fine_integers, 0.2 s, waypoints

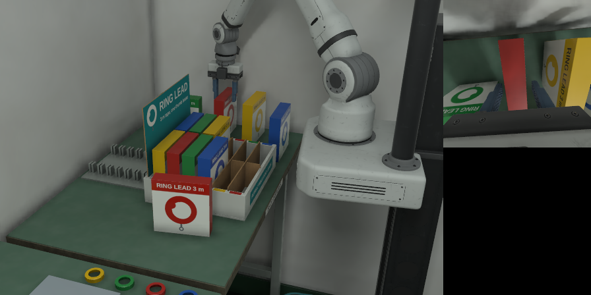R 463 -329 136, 0 -1 -100, -99 11 0, 54. Base. Camera 98 1380 772, 19 -88 -43, -98 -22 1
46327,-32943,13616,20892,-23420,76,5432,0,0,0

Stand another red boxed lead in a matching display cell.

46323,-32962,13591,20894,-23421,83,3132,19,0,0
